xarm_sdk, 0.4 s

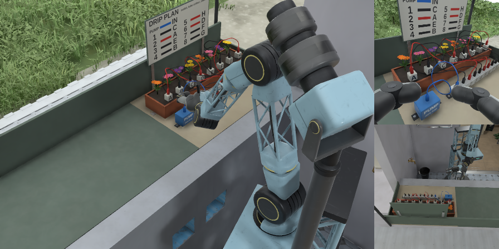R 580 -372 1181, 57 -77 -27, -80 -60 0, 40, tips 0 -33 158, 30 124 157, 0 31 160, -30 125 157. Camera -88 957 2276, 36 -67 -65, -88 -47 0
arm.set_servo_cartesian([579.9, -371.8, 1181.3, 179.5, -74.1, -52.8])
arm.set_gripper_position(224)
arm.move_thumb(0.0, -32.9, 157.5)
arm.move_index(30.3, 124.2, 157.1)
arm.move_middle(0.0, 30.6, 160.2)
arm.move_ring(-30.3, 124.9, 156.9)

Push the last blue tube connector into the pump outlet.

finish()
